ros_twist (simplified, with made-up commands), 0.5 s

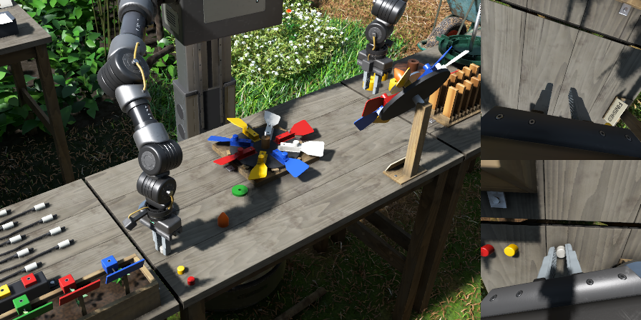R 589 -463 15, 0 0 -100, -93 -37 0, 18. L 350 400 145, 0 0 -100, 99 15 0, 32. Base. Camera 1664 -814 1119, -71 38 -59, 48 88 0

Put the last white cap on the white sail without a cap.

right_twist: {linear: {x: -0.001, y: 0.001, z: 0.023}, angular: {x: 0.01, y: 0.00, z: 0.00}}
right_gripper: {position: 0.000}
left_twist: {linear: {x: 0.000, y: 0.000, z: 0.000}, angular: {x: 0.00, y: 0.00, z: 0.00}}
left_gripper: {position: 0.032}
cmd_vel: {linear: {x: 0.000, y: 0.000}, angular: {z: 0.000}}
